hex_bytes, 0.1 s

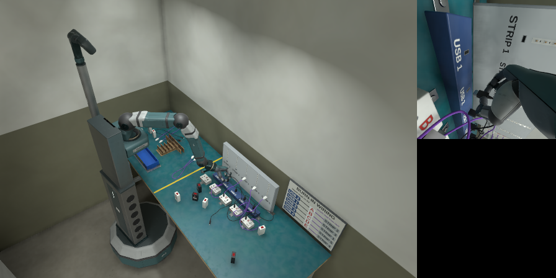R 160 1547 1378, 52 59 -62, 76 1 65, 4, tips 19 32 107, 19 58 109, 6 45 62. Base. Camera 1617, 1 65 76, 100 -1 0

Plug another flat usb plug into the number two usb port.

817800811800800800FFF800800800800800800800800800800800800
